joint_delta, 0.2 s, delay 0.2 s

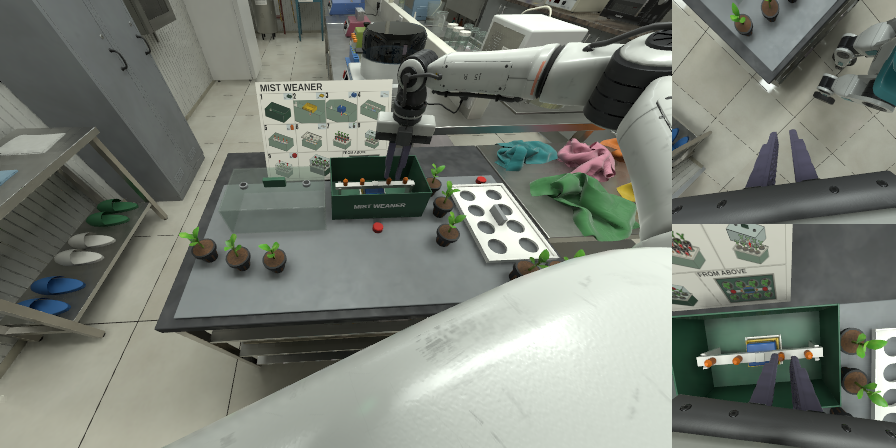R joints 103 49 -115 75 -81 77 -124, 553 -379 114, 4 -3 -100, -54 -84 0, 20. L joints 105 81 -72 123 111 -115 -10, 311 360 291, 0 0 -100, -84 -54 -1, 20. Torso joints 366. Base. Head -23 52. Camera 140 -29 529, 57 -24 -78, -39 -92 0

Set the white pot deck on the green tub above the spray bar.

R557546479542500533654508 L498501499502498502499500 T501 B500500500 E501500
